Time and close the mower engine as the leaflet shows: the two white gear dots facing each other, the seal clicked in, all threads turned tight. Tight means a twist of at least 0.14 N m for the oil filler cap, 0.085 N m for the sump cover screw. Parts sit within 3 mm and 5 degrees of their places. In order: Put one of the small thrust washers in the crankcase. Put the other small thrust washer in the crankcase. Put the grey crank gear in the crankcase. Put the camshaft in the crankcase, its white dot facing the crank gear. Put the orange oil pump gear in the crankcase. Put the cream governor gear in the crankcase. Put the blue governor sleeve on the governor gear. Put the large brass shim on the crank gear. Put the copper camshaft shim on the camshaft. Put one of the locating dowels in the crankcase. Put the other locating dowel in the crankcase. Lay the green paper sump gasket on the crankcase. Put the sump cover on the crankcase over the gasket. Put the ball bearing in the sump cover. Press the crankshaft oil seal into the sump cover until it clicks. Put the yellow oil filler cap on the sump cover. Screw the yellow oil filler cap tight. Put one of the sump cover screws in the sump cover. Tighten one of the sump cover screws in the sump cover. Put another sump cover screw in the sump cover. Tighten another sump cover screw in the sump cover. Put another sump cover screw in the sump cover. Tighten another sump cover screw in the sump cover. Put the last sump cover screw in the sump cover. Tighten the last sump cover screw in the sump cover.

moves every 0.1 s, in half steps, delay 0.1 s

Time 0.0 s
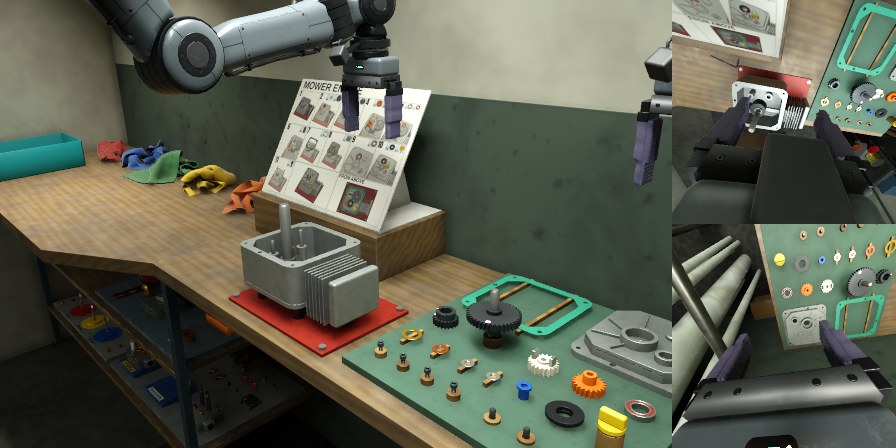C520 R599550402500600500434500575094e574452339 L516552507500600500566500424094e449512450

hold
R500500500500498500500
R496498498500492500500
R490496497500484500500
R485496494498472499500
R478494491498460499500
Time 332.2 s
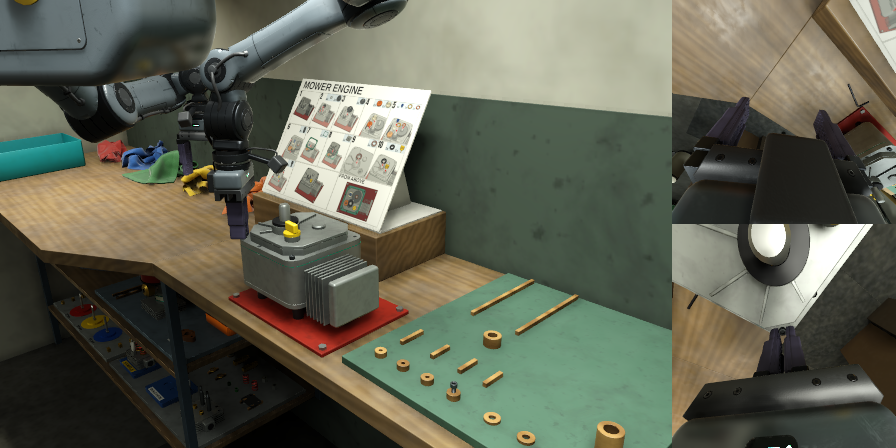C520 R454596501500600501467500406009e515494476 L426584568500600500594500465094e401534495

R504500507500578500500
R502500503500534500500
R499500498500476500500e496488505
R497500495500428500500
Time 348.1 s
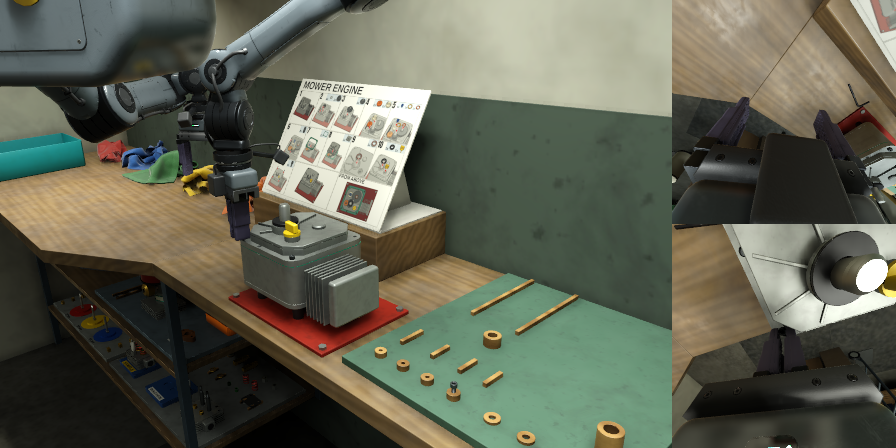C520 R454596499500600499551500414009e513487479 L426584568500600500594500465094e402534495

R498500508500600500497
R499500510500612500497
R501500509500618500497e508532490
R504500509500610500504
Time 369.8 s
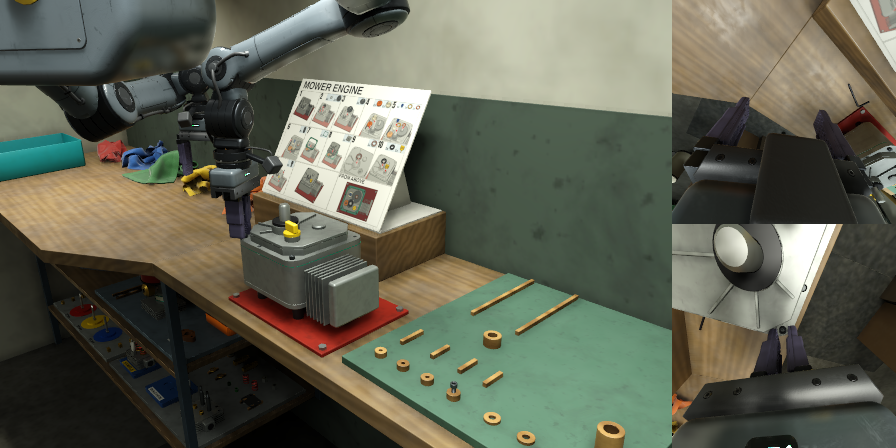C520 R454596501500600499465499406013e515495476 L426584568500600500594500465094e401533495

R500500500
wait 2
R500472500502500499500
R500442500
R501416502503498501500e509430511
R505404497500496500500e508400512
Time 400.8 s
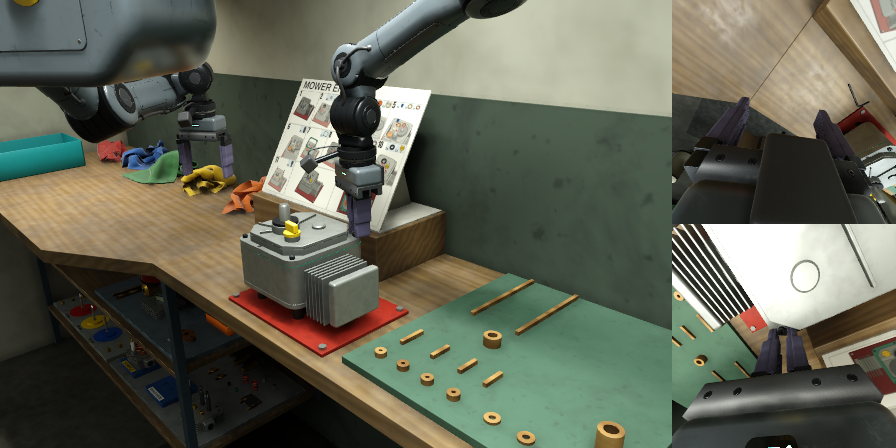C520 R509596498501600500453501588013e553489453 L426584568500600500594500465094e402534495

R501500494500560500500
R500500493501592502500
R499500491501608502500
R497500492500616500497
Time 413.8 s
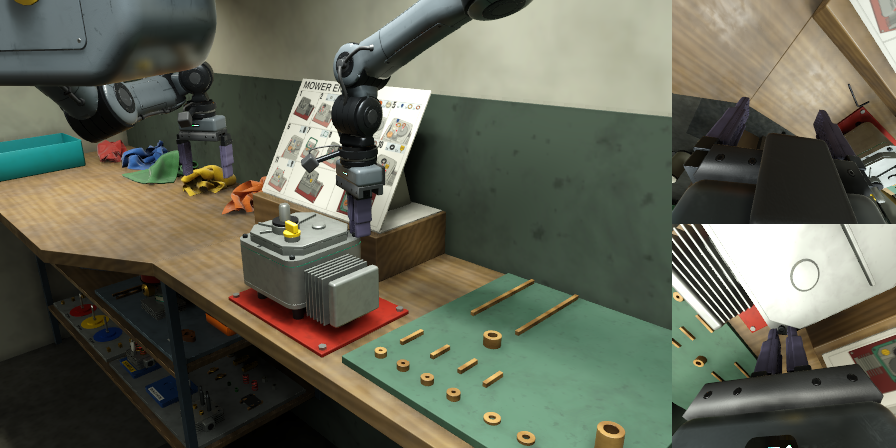C520 R509596497500600501453500588009e554489452 L426584568500600500594500465094e401534495

R501500494500558500500
R500500493500592500500
R499500491501610502497
R497500492501616502500
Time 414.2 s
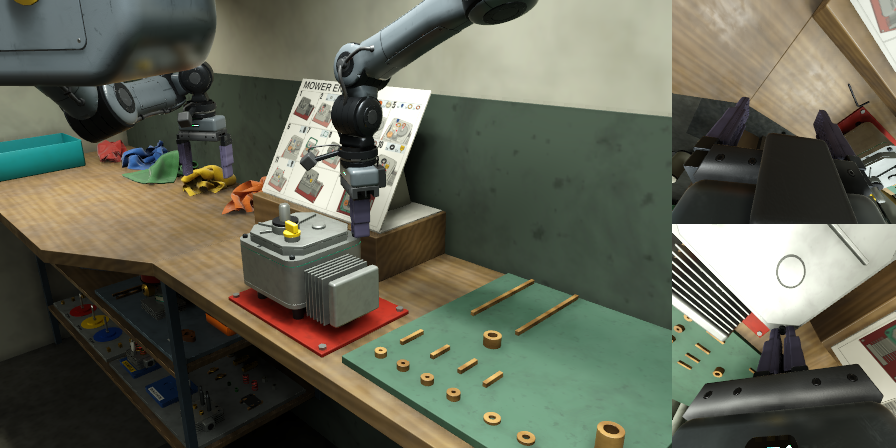C520 R510596496501600500501500600008e555493449 L426584568500600500594500465094e401534495

R496500493500610500504
R497500495500578500500
R497500499501536502500
R501500504501484502500e501490504
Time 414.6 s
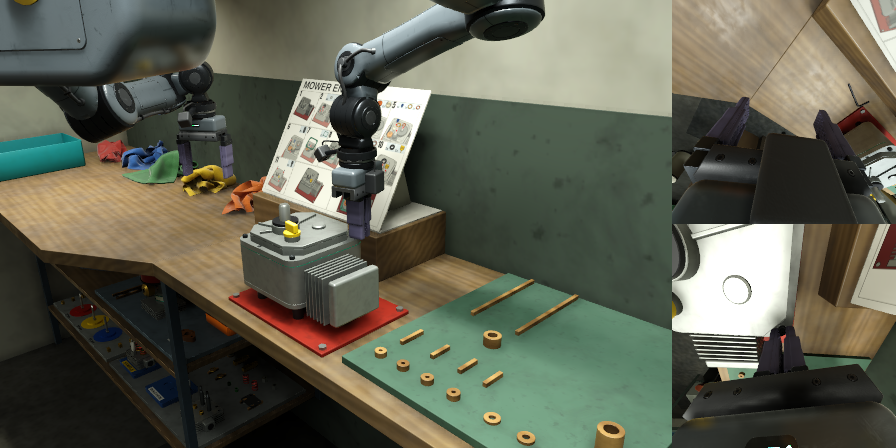C520 R509596494501600500563499578008e556497447 L426584568500600500594500465094e401534495

R502500506500440500500
R503500508500410500500
R503500508500392500500
R501500509500384500500
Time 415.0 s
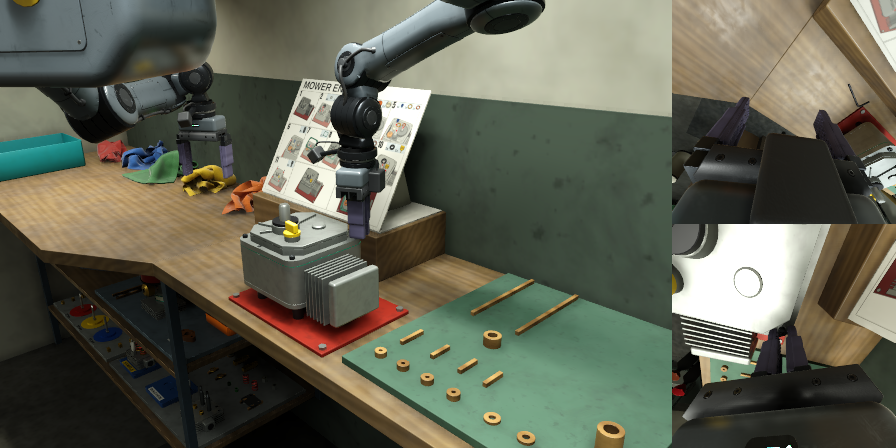C520 R509596496500600501518499598012e555493449 L426584568500600500594500465094e402534495

R499498510500390500495
R497500507500422500500
R498500501500464500500
R501500497500516500500
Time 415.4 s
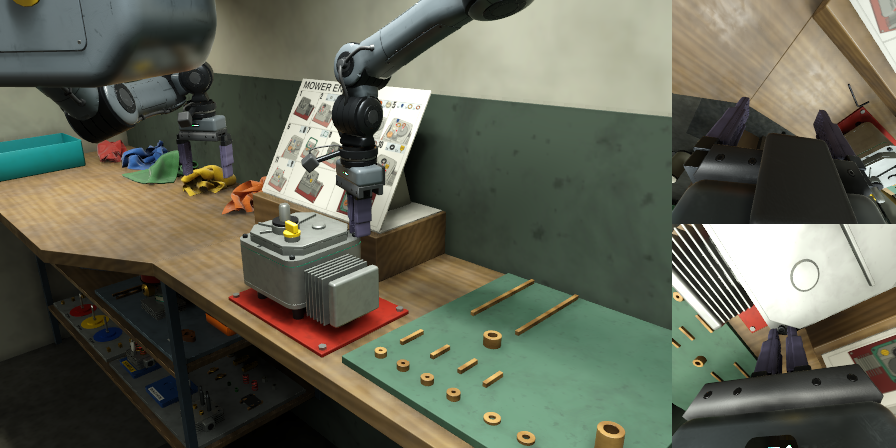C520 R509596498500600501453499588012e554490452 L426584568500600500594500465094e402534495

R502500496500560500500
R501500494500590500497
R500500493500608500500
R497500492500616500500
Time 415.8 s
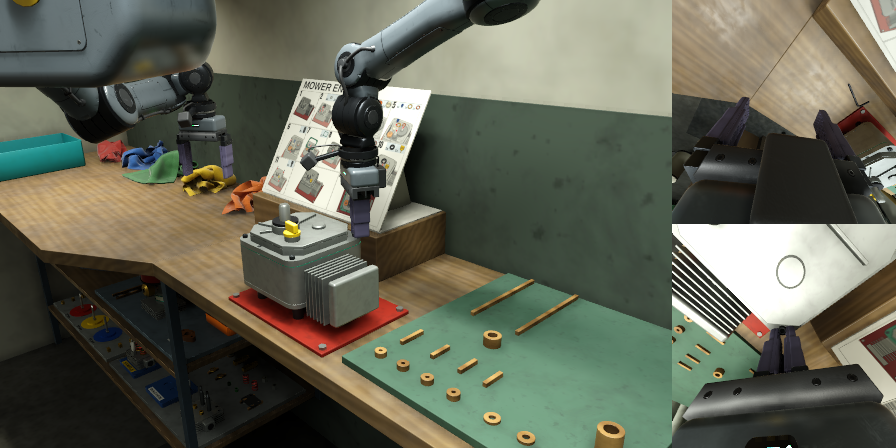C520 R510596496500600501500499600008e555493449 L426584568500600500594500465094e402534495

R497500492500612500504e504516488
R498500497500578500500
R498500501500536500500
R501500504500484500500
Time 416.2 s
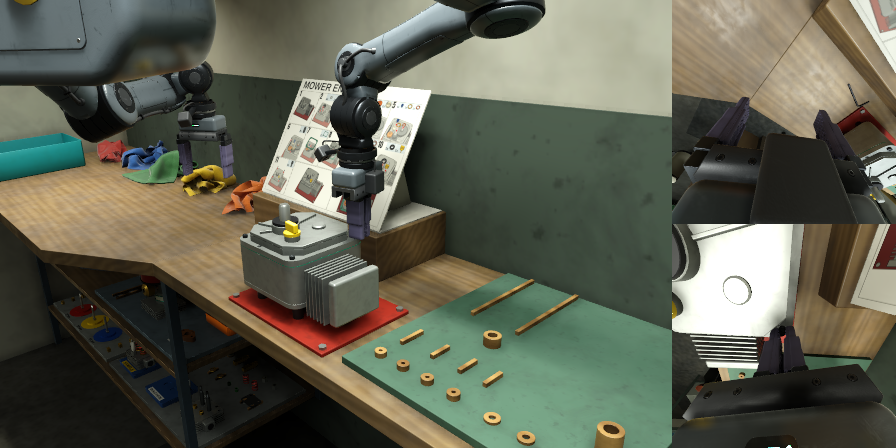C520 R509596495501600500563499578008e555496447 L426584568500600500594500465094e401534495

R503500508500440500500
R503500508500410500500
R503500508500392500500
R501500509500384500500
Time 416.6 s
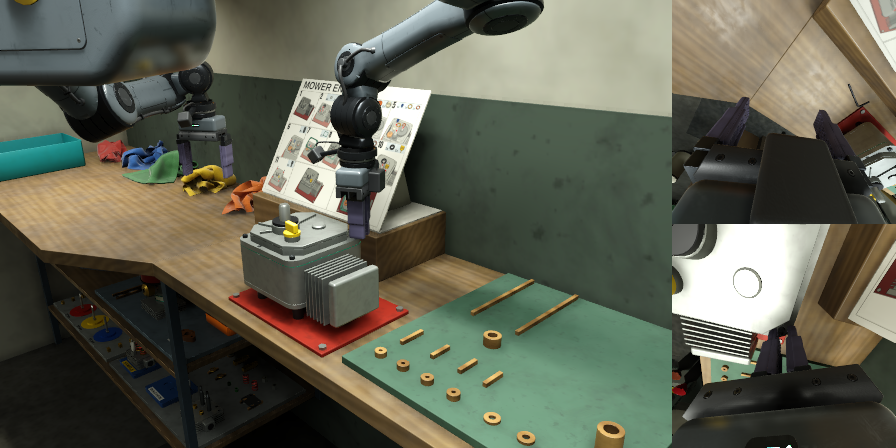C520 R509596496500600500519500598012e555493450 L426584568500600500594500465094e401534495

R499500510500390500495
R499500506500422500500
R499498503500464500500
R501500497500516500500
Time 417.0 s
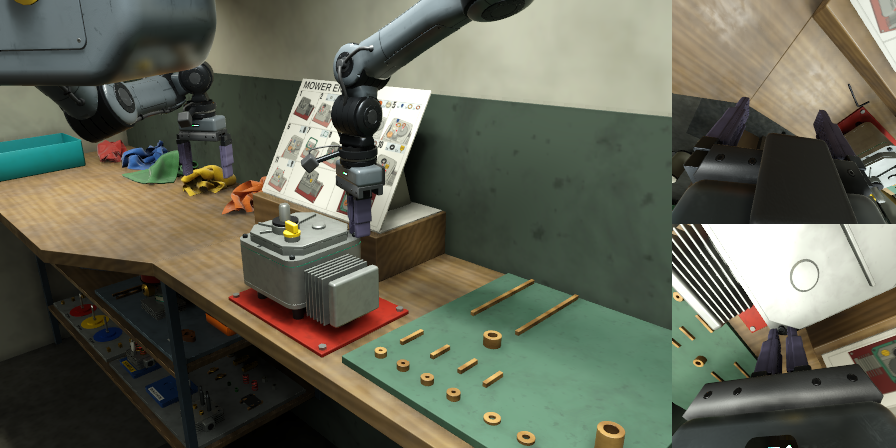C520 R509596498500600500453500588012e554490452 L426584568500600500594500465094e401534495

R501500494500560500500
R500500493500590500497
R499500491500608500500e507518486
R497500492501616502497e504518488
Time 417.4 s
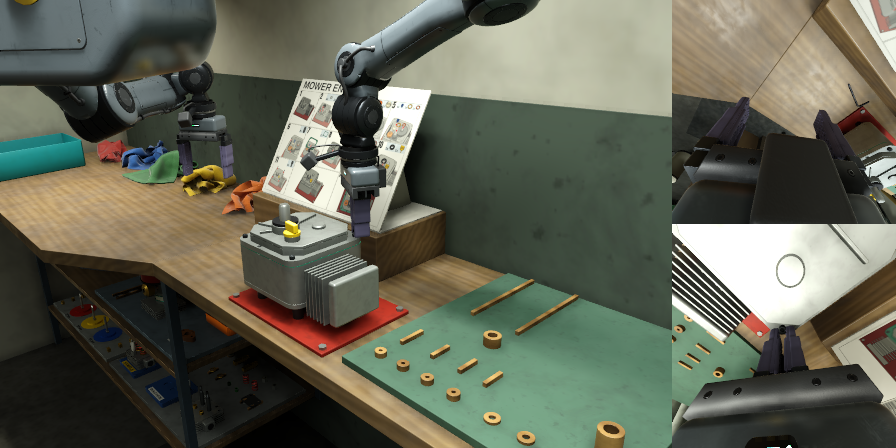C520 R510596496501600500500500600009e555493449 L426584568500600500594500465094e402534495

R496500493501612502504
R496500498500578500500
R496500501500540500500
R498500504500516500500
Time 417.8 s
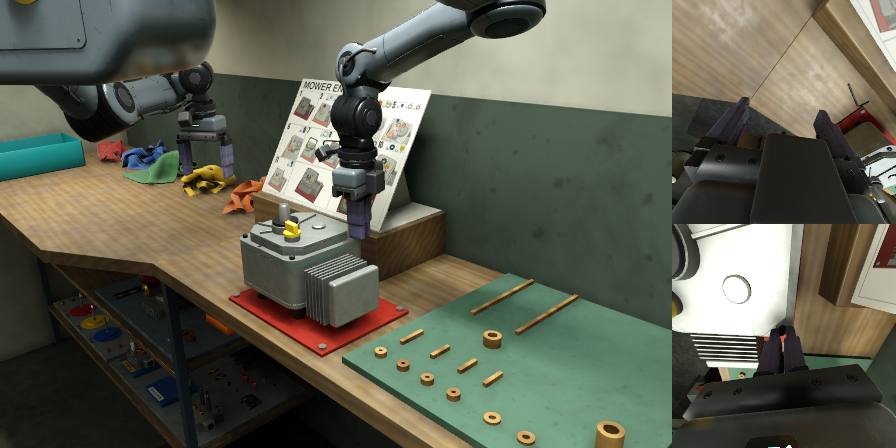C520 R509596494501600500564500577009e555496447 L426584568500600500594500465094e401533495

hold
R500500500
hold
hold
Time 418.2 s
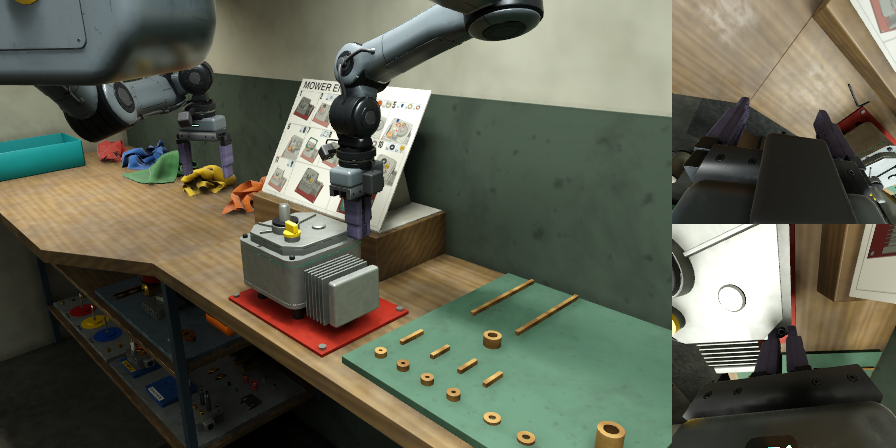C520 R509596495501600500567500575013e555496447 L426584568500600500594500465094e401533495

hold
R501500502500476500500
R502500503500450500500
R503500505500428500500
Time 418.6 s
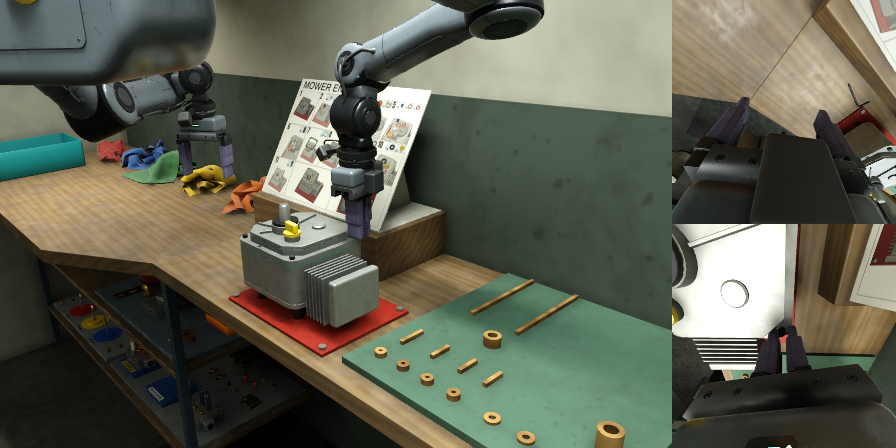C520 R509596495501600500552500586013e555495448 L426584568500600500594500465094e401533495

R503502505500414500500
R501500509500406500500
R500500507500406500494
R498500508501408502500
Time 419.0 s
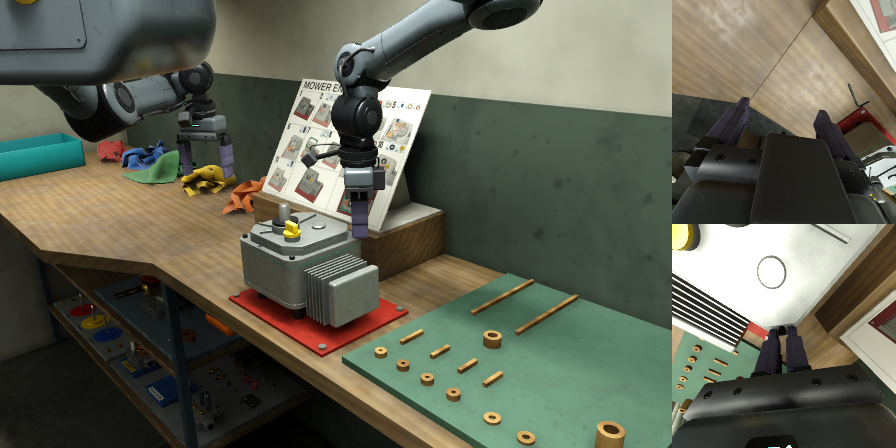C520 R509596497500600501486499599013e554492450 L426584568500600500594500465094e401533495

R498500504499422503500
R498498501500474500500
R501500497500530500500
R501500494500568500500
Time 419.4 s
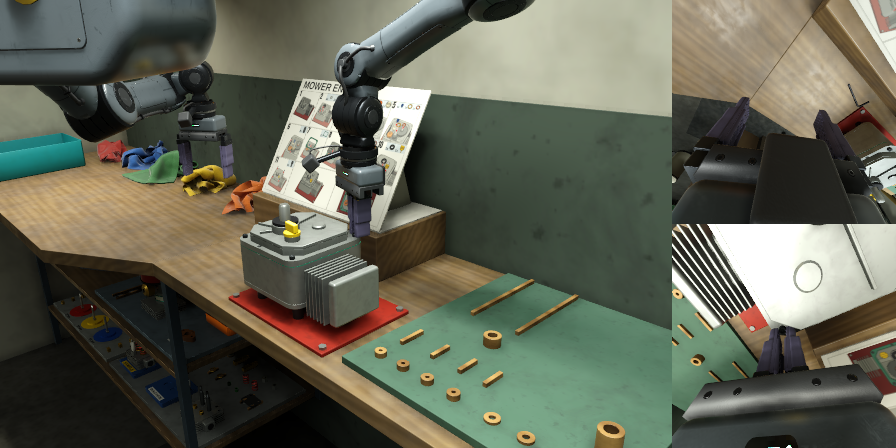C520 R509596497499600501466499594009e554491451 L426584568500600500594500465094e401534495

R500500493500588500500e507512488
R500500493500594500497
R498500494500594500504
R497500495500592500500
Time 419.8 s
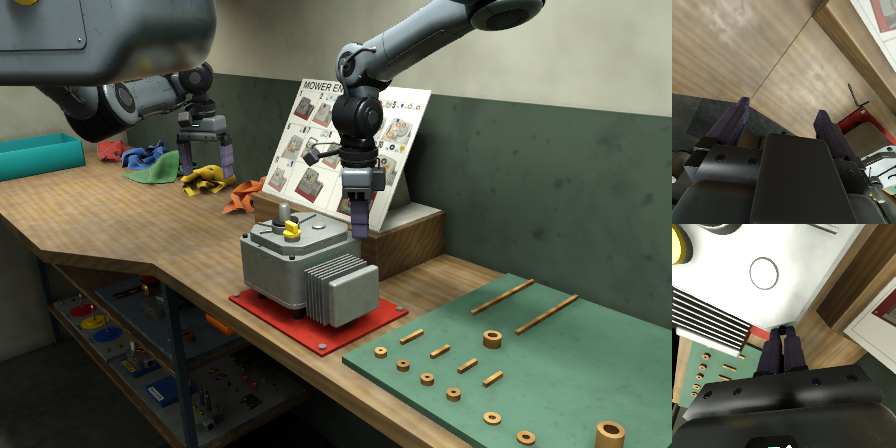C520 R509596495500600501533499594009e555494448 L426584568500600500594500465094e401534495

R497500495500578500500
R499500498500526500500
R503502501500470500500
R502500506500432500500
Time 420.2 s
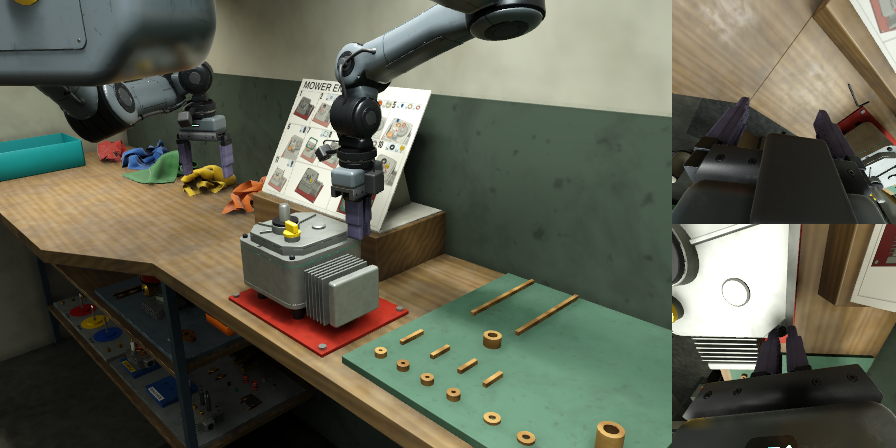C520 R509596495500600501552499585013e556496447 L426584568500600500594500465094e401534495

R502500506500414500500
R501500509500406500500
R501500509500406500494
R498500508500408500500e492476517
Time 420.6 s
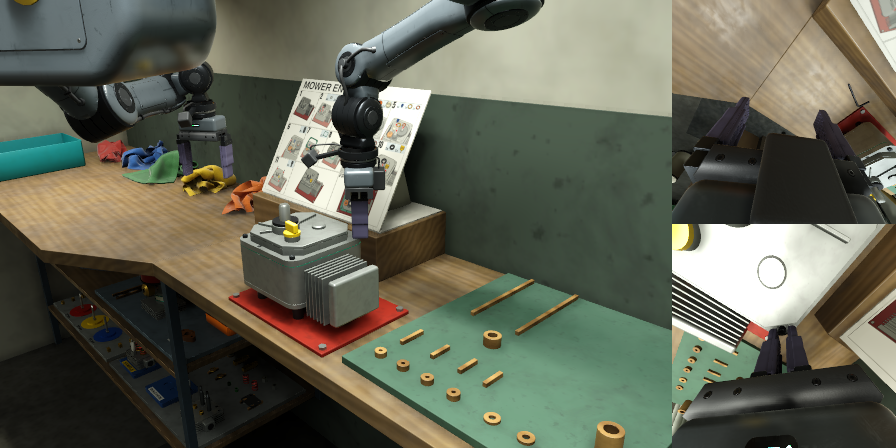C520 R509596497500600501486499599013e555492450 L426584568500600500594500465094e401534495

R499500506500422500500
R499498503500474500500
R501500497500530500500
R499500496500568500500
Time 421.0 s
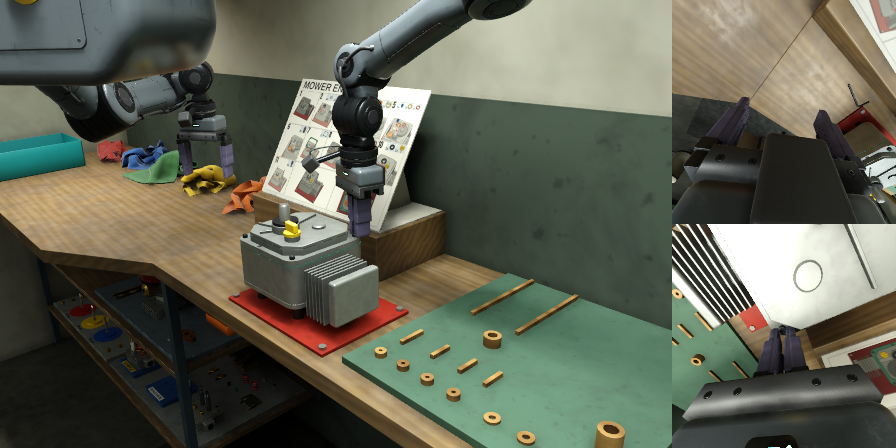C520 R510596497500600501466499594009e554490451 L426584568500600500594500465094e401534495

R500500493500588500500
R498500494501594502497
R498500494501594502510
R498500494500592500503
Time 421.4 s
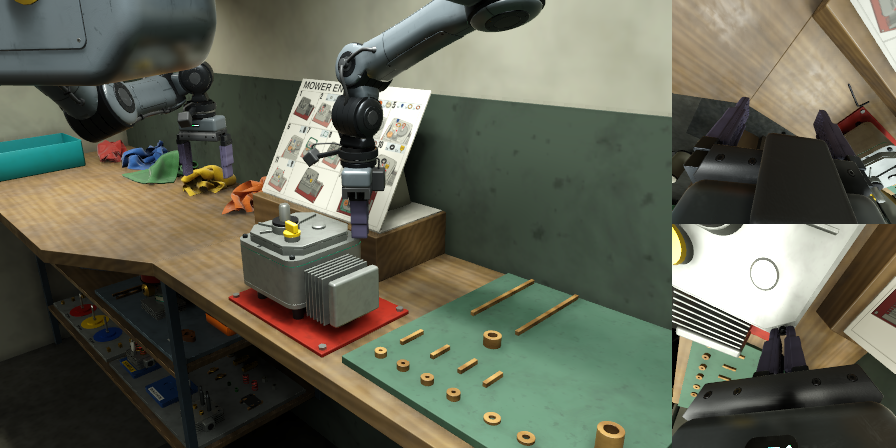C520 R509596495500600501532499595009e556495448 L426584568500600500594500465094e401534495

R497500495500580500500
R499500498500528500500
R501500502500470500500
R502500506500432500500
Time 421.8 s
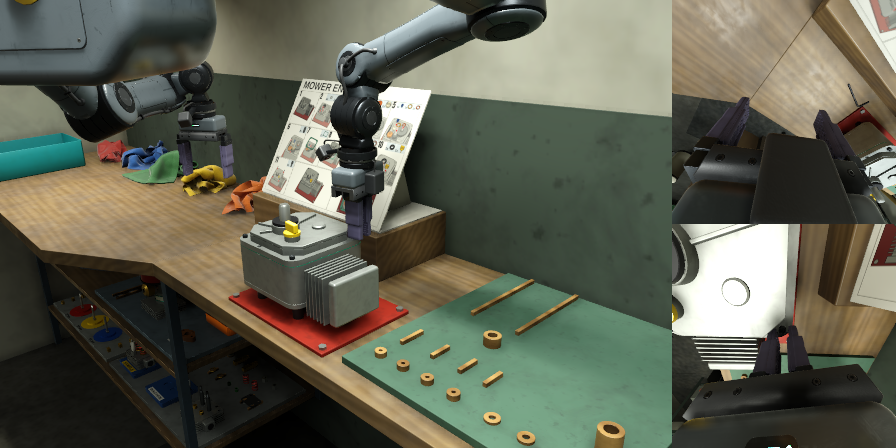C520 R509596495500600501552499585012e556496447 L426584568500600500594500465094e401534495

R503500508500412500500e497476514
R503500508500406500500
R500500507500406500495
R497500507500408500500
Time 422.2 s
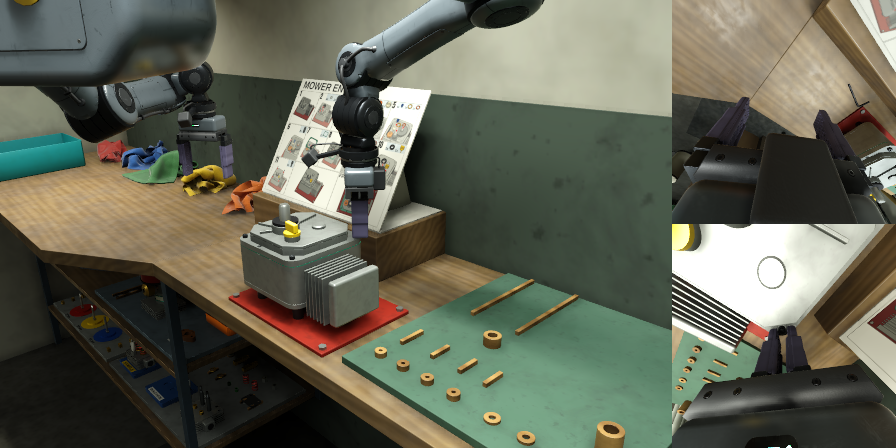C520 R509596497499600501486499599009e555491450 L426584568500600500594500465094e401534495

R497500507500422500497
R499500503500474500500
R502500499500530500497
R502500496500568500497
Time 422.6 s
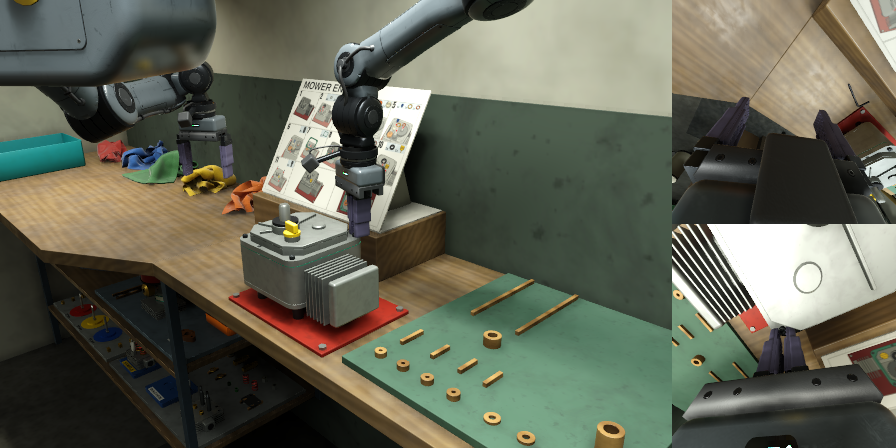C520 R509596497499600500466499594009e554490451 L426584568500600500594500465094e401534495

R501500494500586500500
R500500493500594500500
R498502494500596500504
R497502495500592500500
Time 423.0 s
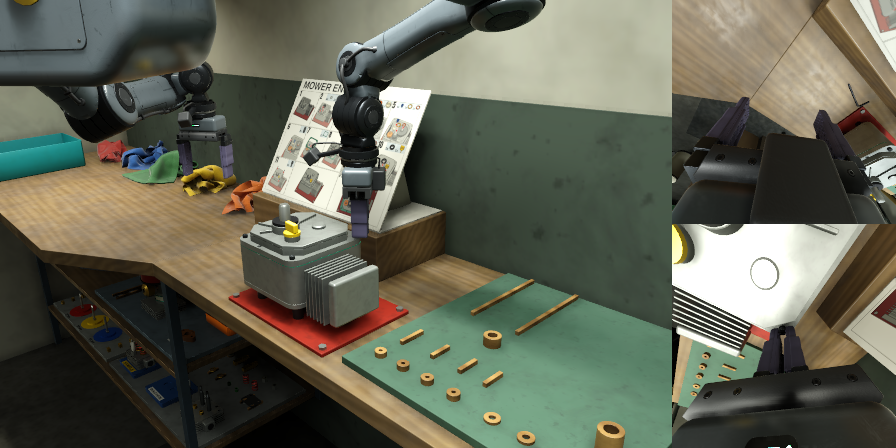C520 R509596495500600500532500595009e555495448 L426584568500600500594500465094e402534495

R495502496500584500500
R496502498502552499500
R499502498502518499500
R502500499
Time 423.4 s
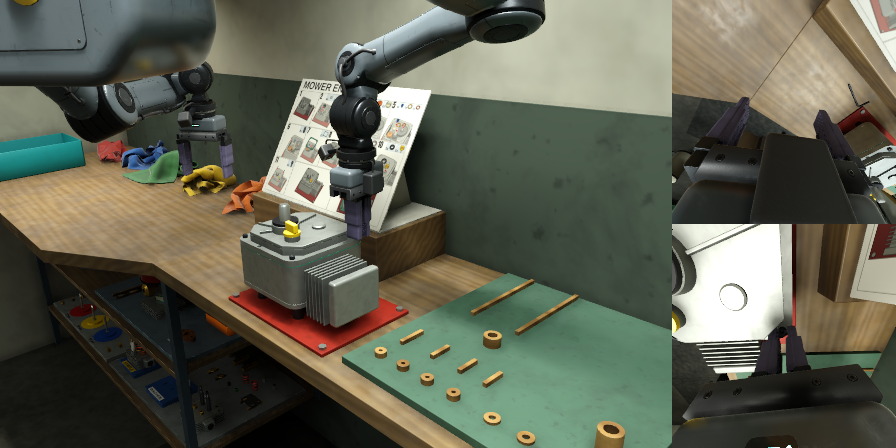C520 R509596495500600501567499574012e556497447 L426584568500600500594500465094e401534495

hold
hold
hold
R502500503500452500500
R504498507500406500500e497474514
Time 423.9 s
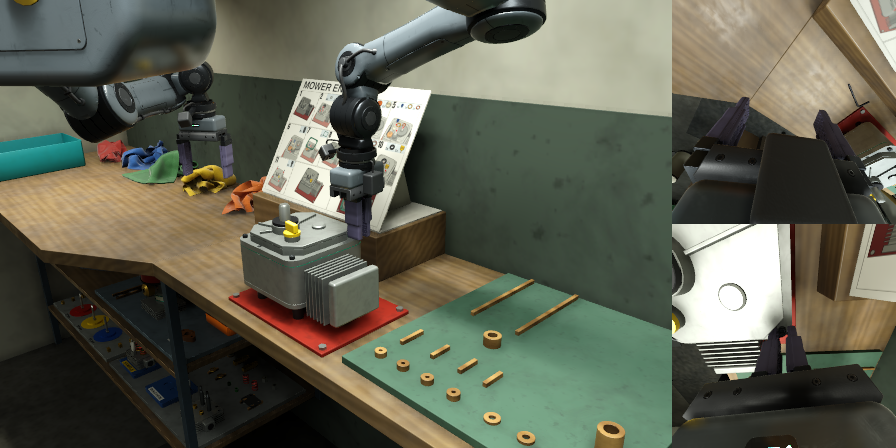C520 R509596495500600501555499583012e556497447 L426584568500600500594500465094e401534495

R504496509500390500500
R501498509500396500488
R499500506500434500500
hold
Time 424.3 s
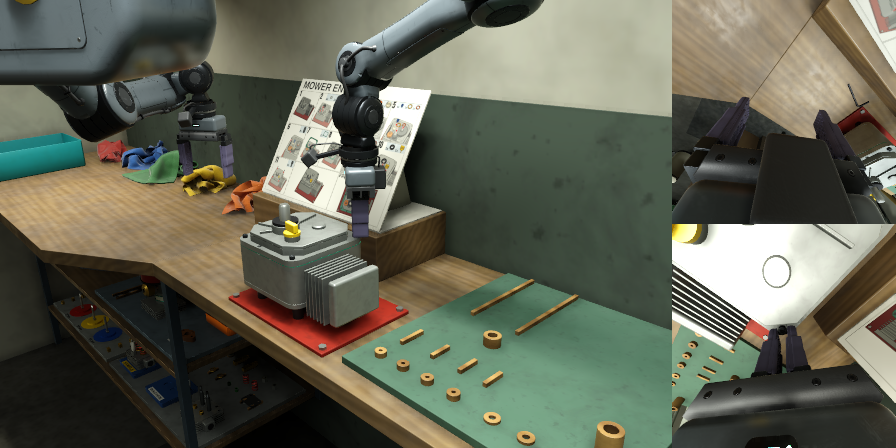C520 R509596496500600501489499599008e555492450 L426584568500600500594500465094e401533495

hold
R500500500500500500500
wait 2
R502500499500524500500
R501500497500548500500
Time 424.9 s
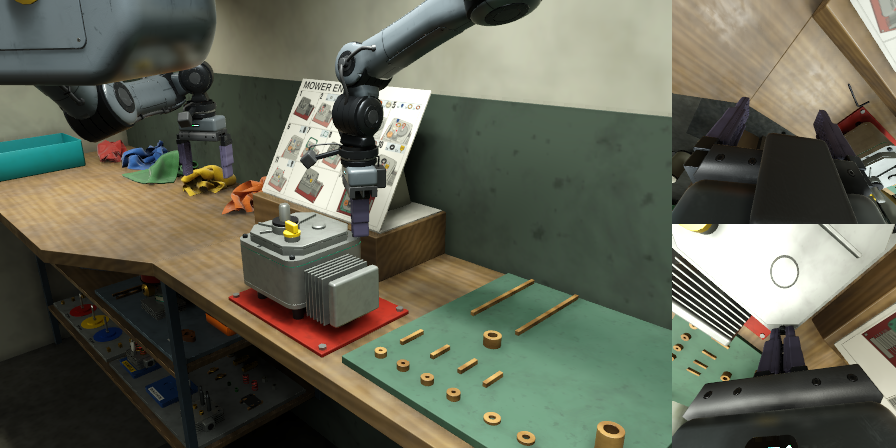C520 R510596496500600501495499600008e555492449 L426584568500600500594500465094e401533495

R499500496500556500500
R499500496500558500500
R498500497500558500500
R498500497500554500500
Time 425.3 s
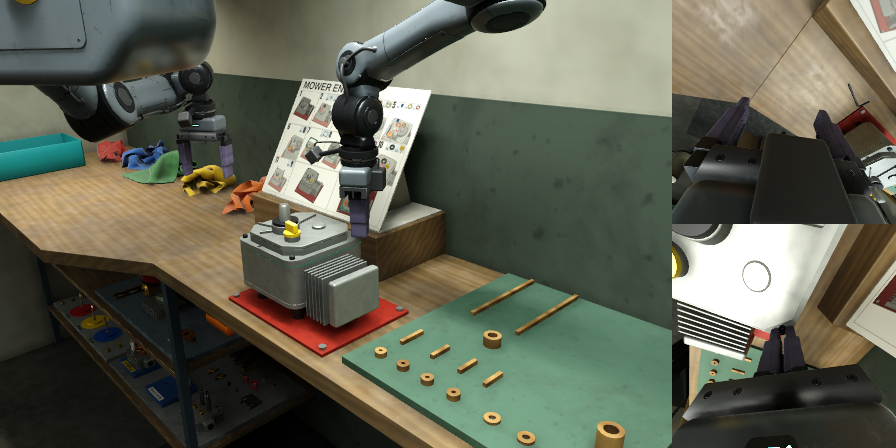C520 R509596495500600500537500593008e555495448 L426584568500600500594500465094e401533495

R499500498500534500500
hold
hold
R501500502500500500510
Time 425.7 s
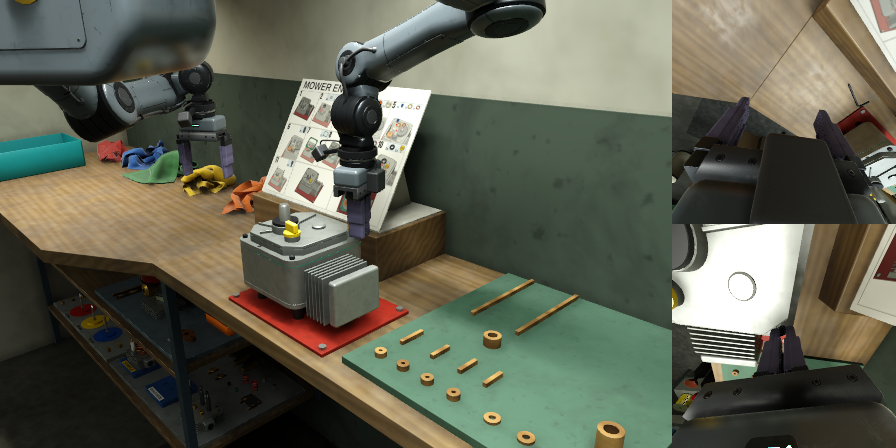C520 R509596495500600500550500587008e556495447 L426584568500600500594500465094e401533495

R501500502500500500505
hold
hold
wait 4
R499478498
